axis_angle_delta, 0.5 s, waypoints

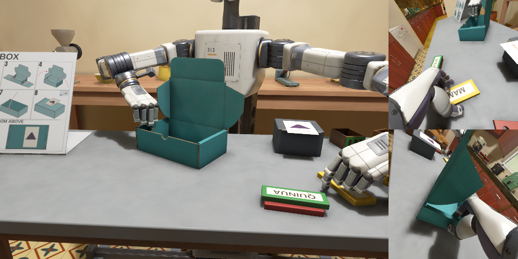R 574 -29 46, 3 10 -99, 29 95 11, 0, tips 16 35 124, 17 54 126, 7 45 63, -10 43 56, -22 41 51. L 573 482 16, -28 -22 -93, -61 79 0, 41, tips 15 -8 125, 15 -85 125, 6 -43 75, -10 -40 66, -22 -39 60. Base. Camera 1151 444 287, -83 -46 -31, -49 87 1

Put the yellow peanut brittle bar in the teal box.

right position: 0.0 0.0 -0.6; rotation: -0.52 0.85 0.06 0.6; thumb: 0.6 2.1 -0.8; index: 0.3 -2.3 -1.0; middle: 0.0 0.0 0.0; ring: 0.0 0.0 0.0; little: 0.0 0.0 0.0
left position: 0.0 0.0 -0.1; rotation: 0.06 -0.01 1.00 0.6; gripper: 3.4; thumb: 0.0 -0.4 0.0; index: 0.0 0.7 0.0; middle: 0.0 0.0 -0.1; ring: 0.0 0.0 0.0; little: 0.0 0.0 0.0
base: 0.0 0.0 0.0
